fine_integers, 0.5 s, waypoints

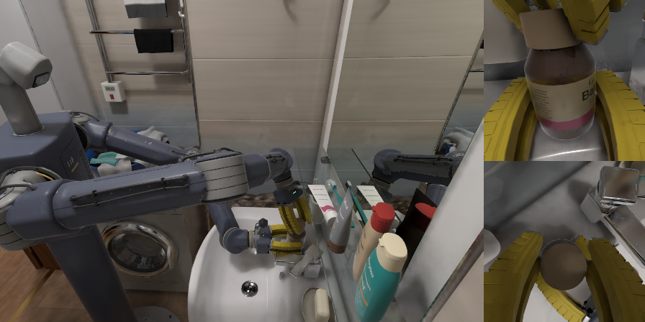R 757 -229 1001, 23 -47 -85, -89 -45 1, 47. L 759 -220 925, 95 -31 0, -31 -95 0, 60. Camera 378 -762 1642, 26 82 -52, 95 -30 -1
75714,-22904,100078,23605,-14565,6610,4687,75946,-22031,92517,20469,-3248,20467,5992

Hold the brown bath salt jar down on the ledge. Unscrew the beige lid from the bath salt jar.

76350,-22509,99974,27705,-8150,7838,3908,75931,-22017,92343,20541,-3122,20395,4462
